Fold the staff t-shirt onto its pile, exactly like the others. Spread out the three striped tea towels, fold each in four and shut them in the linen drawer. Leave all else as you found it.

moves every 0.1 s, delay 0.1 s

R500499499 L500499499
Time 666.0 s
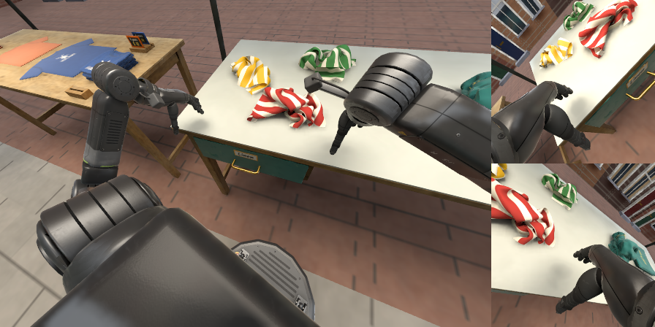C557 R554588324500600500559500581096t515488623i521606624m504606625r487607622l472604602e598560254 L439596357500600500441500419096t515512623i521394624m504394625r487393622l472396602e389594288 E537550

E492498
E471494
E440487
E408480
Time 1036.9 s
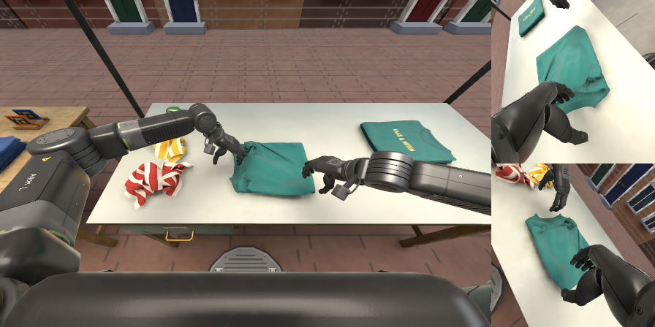C554 R555620317500600500450500587055t515512624i521582625m504582625r487583622l473585609e633554258 L480633347476597495405476482080t515501624i521406626m504406625r487405622l472405607e404570306 E500554

R480500500501505499500 L502492518501487498500i500504500r500504500
R476501501502506498500l500502499e489504533 L503491522501484498500t500496500i500501500m500501500
R474502501502506498500 L504492523502483497500t500491500i500504500m500502500
R475502501502506498500 L505493522502483497500t500501500i500501500m500500499
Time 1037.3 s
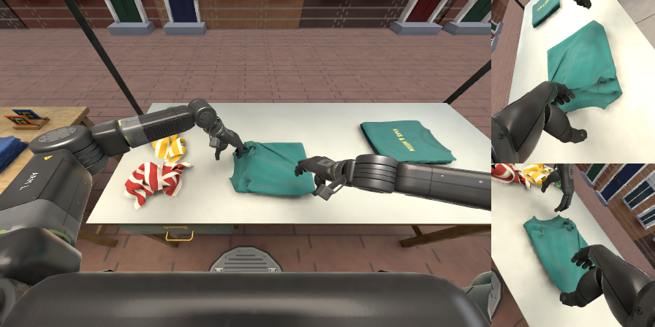C554 R547621317502600502457499590069t515505624i521589625m504589625r487589622l473588610e629556270 L481630355480598492409478464069t515495624i521410626m504411625r487409622l472408608e406569307 E500554

R475503501501507498500 L505495521502482498500t500503500m500499500e508495505
R475504501502507498500 L506496520502482498500m500499500
R475504501502506498500 L506496520502483498500
R475505501502506499500 L506497520502483497500
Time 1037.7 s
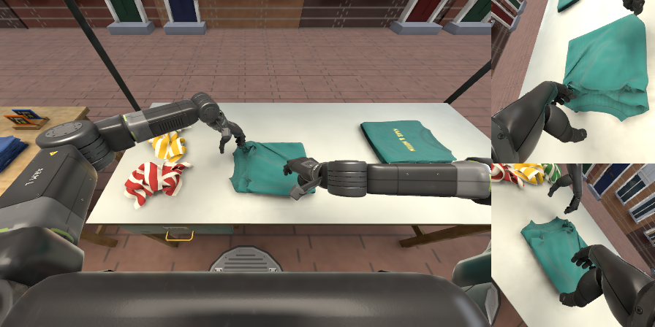C554 R538622318504600503464499593070t515505624i521590625m504589625r487589622l473588609e622560282 L484629362485598490419482444070t515495624i521411626m504410625r487409622l472408608e409568309 E500554

R475505502502506498500 L507497519502483497500
R476506502502506498500 L507499518502483498500
R476507502502506496500e465511530 L508499518501483498500
R477507502502506495500e461510529 L508501518501483497500
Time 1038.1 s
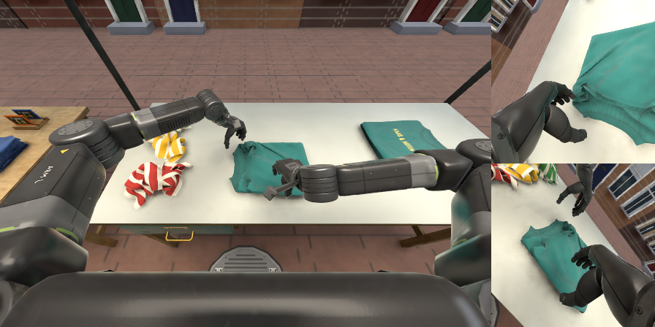C554 R527625319508600505474497596070t515505624i521590625m504589625r487589622l473588609e606567297 L488628372492599489437486423070t515496624i521411626m504411625r487409622l472408608e415568311 E500554

R476508503502506495500 L509503517501483497500
R476510503502506495500 L510505516501482497500
R476510504503506494500 L511506515502482497500
R477511504503506494500 L511508515502483497500
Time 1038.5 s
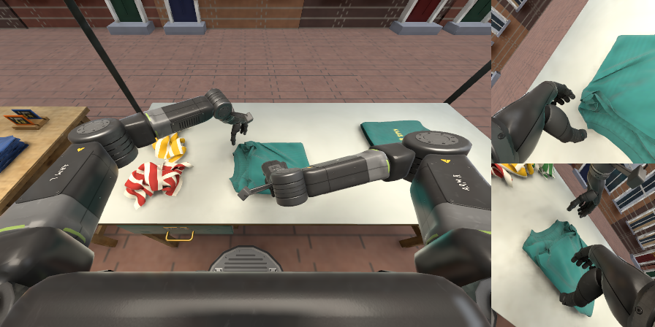C554 R519629321515599507481496598070t515505624i521590625m504589625r487589622l473588609e594571305 L491629379498599488455489411070t515496624i521411626m504411625r487410622l472408608e421570312 E500554

R477513504503506494500 L512510515501483497500
R477514505503506495500e461512510 L513511515501483497500
R478515506503506495500 L514512514501483497500
R479514506503506495500 L514512512502484497500
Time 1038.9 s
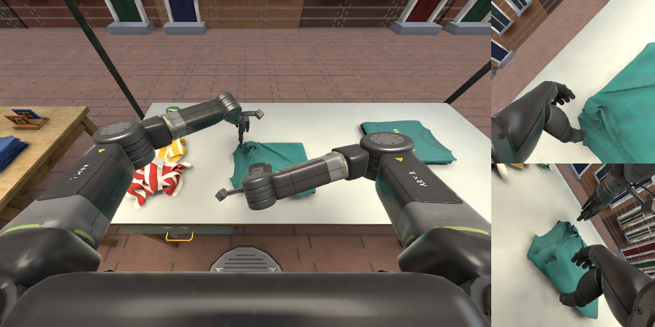C554 R510635323524597509490493599070t515504624i521590625m504589625r487589622l473588609e577577310 L497634385505599490479491403070t515496624i521411626m504411625r487410622l472408608e430573314 E500554

R482512504502505496500 L512511510502486498500e526503501
R487509502502503497500 L509508507501490499500
R494504501501501498500 L505503504
R498501500 L502500500500498500500
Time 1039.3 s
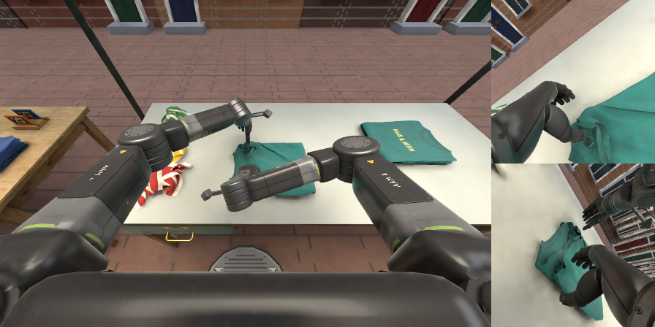C554 R502641325531595510496490599070t515504624i521590625m504589625r487589622l473588609e564582311 L502640390510599493499493400070t515496624i521411626m504411625r487410622l472408608e442575314 E500554

hold
hold
L500499499
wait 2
R501499499
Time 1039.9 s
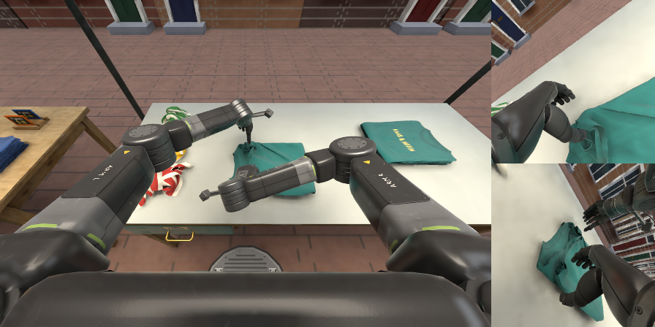C554 R502641326531595510496490599070t515504624i521590625m504589625r487589622l473588609e564582311 L502640391510599493500493400070t515496624i521411626m504411625r487410622l472408608e442575314 E500554

hold
R501499499
hold
hold
hold
